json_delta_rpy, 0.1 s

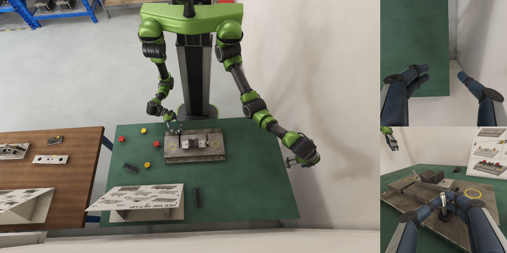R 481 -49 932, 77 60 -24, 62 -78 2, 4, tips 0 -12 146, 12 10 147, -12 10 147. L 672 610 1032, 0 0 -100, -2 100 0, 53, tips 0 36 146, 12 -34 147, -12 -34 147. Base. Camera 1005 155 1997, -46 -11 -88, -12 99 -6

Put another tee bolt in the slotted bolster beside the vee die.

{"right": {"position": {"x": 8.3, "y": 1.5, "z": -0.4}, "rotation": {"roll": 0.0, "pitch": 0.2, "yaw": 0.2}, "grip": 0.00}, "left": {"grip": 0.43}}
